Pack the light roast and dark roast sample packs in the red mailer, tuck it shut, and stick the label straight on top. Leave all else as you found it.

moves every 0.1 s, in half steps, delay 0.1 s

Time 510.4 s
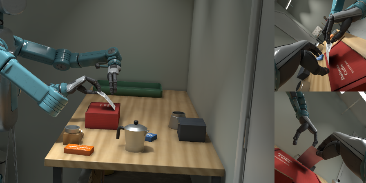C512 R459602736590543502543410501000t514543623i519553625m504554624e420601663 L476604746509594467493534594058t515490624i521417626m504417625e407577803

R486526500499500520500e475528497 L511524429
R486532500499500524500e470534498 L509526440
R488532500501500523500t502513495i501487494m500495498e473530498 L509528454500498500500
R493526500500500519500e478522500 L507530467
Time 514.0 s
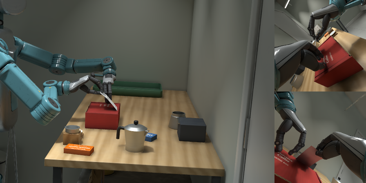C512 R463599735588547501547412500000t516542623i523552625m505554624e415607662 L469616758509594467492534594019t515470624i521436625m504436625e399584816

R529468501500500493500
R526466500500500496500e518478503 Lt500502500
R520466501e518480503 L500500500t500505500i500497500m500497500
R502478499e508490502 L500488500t500512500i500491500m500491500
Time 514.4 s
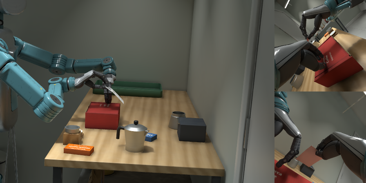C512 R469592735590543501543410500000t516542623i523552625m505553624e419603662 L469616758509594467492534594020t515470624i521436625m504436625e399584816

R483496499e498502501 L502474499t500519500i500486500m500486500
R471514499 L504456500t500519500i500484500m500484500
R469526501 L508450502t500511500
R474530500 L513452501t500504500
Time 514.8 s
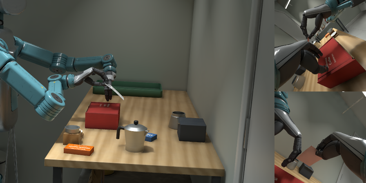C512 R465592735590543501543410501000t516542623i523552625m505553624e417604662 L470610758509594467492534594053t515489624i521421625m504421625e400581816

R477526501 L517456501
R486516500 L515466502t500499500
L511476502
L506486501
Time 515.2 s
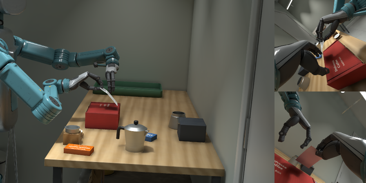C512 R461597735590543501543410500000t516542623i523552625m505553624e415607662 L473601758509594467492534594058t515490624i521417625m504417625e403576814

L503494501
hold
hold
R494510502504506500500e486516511 L504506481
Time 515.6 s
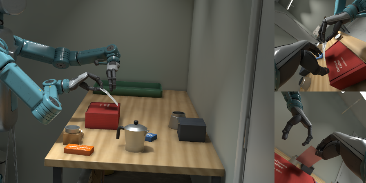C512 R461597735590543501543410501000t516542623i523552625m505553624e415607662 L473600758509594467492534594058t515490624i521417625m504417625e403575814

R487522501506512498500e469532522 L509514461
R488526500e468532516 L511522439
R493522500503504501500e474524504 L513526428
R492522498501500509500e473522503 L513530420
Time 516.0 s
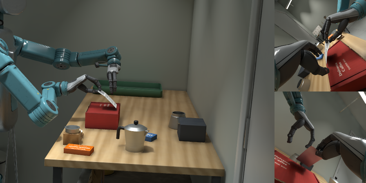C512 R460601736591542497542409496000t516542623i523552625m505553624e410612665 L475603749509594467492534594058t515490624i521417625m504417625e406576806

R487522499500500514500e475520502 L513528423
R481528500499500520500e479516504 L512524433
R482534502501500523500e484512505 L510520446
R488532500501500523500 L507516460
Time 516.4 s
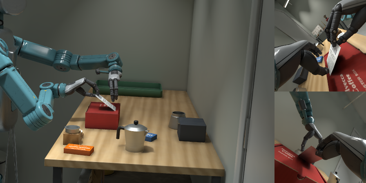C512 R456606735585552497552415495000t516542623i523552625m505553624e405616666 L478609734509594467492534594058t515490624i521417625m504417625e409576795

R493526500500500519500 L503510472
R496516500 L502506485
R498508501500500504500 L503502493
R500504500t503513495i497488495
